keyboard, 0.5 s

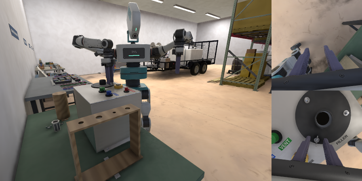R -190 194 901, 0 100 0, 27 0 96, 41. L 308 133 941, 0 100 0, -22 0 -98, 47. Base. Camera 522, 0 28 96, 100 2 0

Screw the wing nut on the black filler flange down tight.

R> q9 z4
